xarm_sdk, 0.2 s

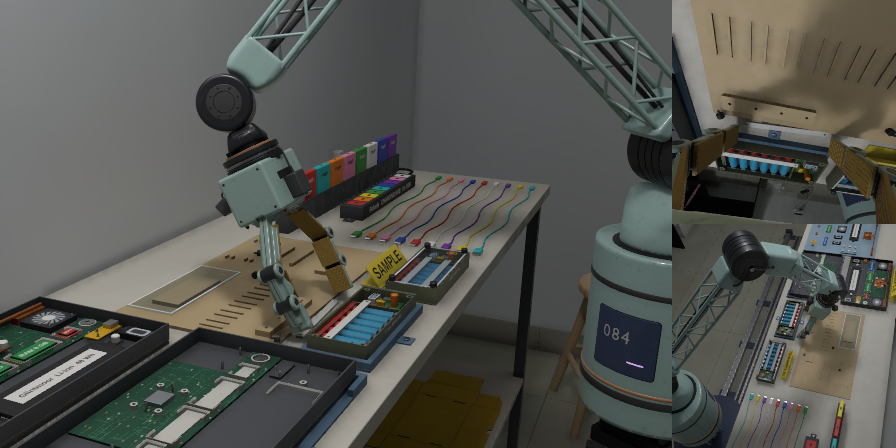R 705 -183 843, -24 40 -88, -86 -51 1, 162. Base. Camera 1403 696 1299, -61 -74 -28, -78 63 2
arm.set_servo_cartesian([704.6, -182.6, 843.1, 179.6, 28.1, -59.4])
arm.set_gripper_position(782)
base.move(0.0, 0.0, 0.0)

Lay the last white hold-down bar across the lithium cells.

arm.set_servo_cartesian([703.7, -183.8, 836.1, 179.6, 28.0, -59.4])
base.move(-0.1, 0.0, 0.0)
